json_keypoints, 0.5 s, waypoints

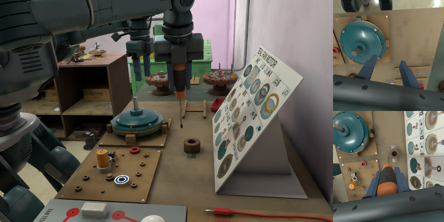R 549 -102 204, -2 24 -97, 99 11 1, 29. L 396 146 169, 0 1 -100, 27 96 1, 54. Base. Camera 616 -747 386, -15 92 -36, 99 14 -5
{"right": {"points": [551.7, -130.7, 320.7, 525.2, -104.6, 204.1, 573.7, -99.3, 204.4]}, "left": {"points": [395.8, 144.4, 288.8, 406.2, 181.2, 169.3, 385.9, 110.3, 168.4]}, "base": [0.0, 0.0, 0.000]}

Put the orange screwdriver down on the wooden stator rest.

{"right": {"points": [573.9, -165.4, 277.2, 563.5, -122.9, 164.9, 584.0, -123.0, 164.9]}, "left": {"points": [393.5, 70.6, 278.0, 393.6, 108.6, 158.4, 392.7, 34.8, 157.7]}, "base": [0.1, 0.0, 0.000]}
